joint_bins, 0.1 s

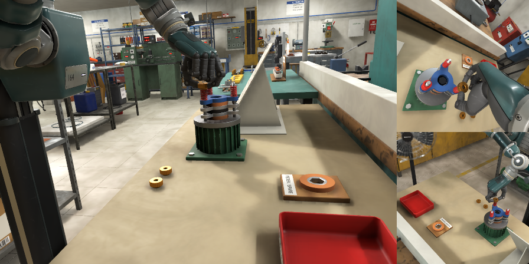R joints 131 32 -123 128 80 -82 122, 457 -92 170, -1 0 -100, 85 -52 -1, 11, tips 17 28 107, 19 65 108, 6 44 68, -10 40 60, -21 40 55. Torso joints 610. Base. Camera 484 -772 264, -6 96 -28, 100 5 -7

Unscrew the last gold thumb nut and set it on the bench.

129 142 124 131 119 151 88 0 128 126 129 128 130 129 128 128 127 128 128 127 128 128 128 128 128 128 128
